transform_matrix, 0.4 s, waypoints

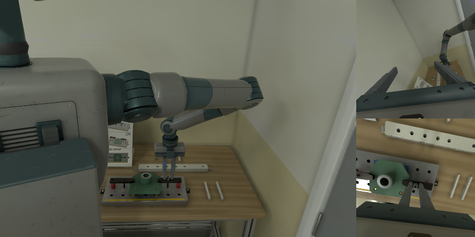R 356 -490 91, 0 0 -100, -36 -93 0, 23. L 597 49 616, 4 -100 -7, -94 -1 -35, 128. Base. Camera -497 -53 805, 80 -44 -41, -46 -89 6
right matrix: 0.933 -0.360 0.000 0.356 -0.360 -0.933 0.000 -0.490 0.000 0.000 -1.000 0.091; gripper: 0.023
left matrix: -0.346 -0.937 0.042 0.597 -0.082 -0.015 -0.997 0.049 0.935 -0.348 -0.072 0.616; gripper: 0.128
base: 0.000 0.000 0.000

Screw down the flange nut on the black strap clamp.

right matrix: 0.927 0.374 -0.002 0.356 0.374 -0.927 0.000 -0.490 -0.002 -0.001 -1.000 0.090; gripper: 0.021
left matrix: -0.346 -0.937 0.042 0.597 -0.081 -0.015 -0.997 0.049 0.935 -0.349 -0.071 0.616
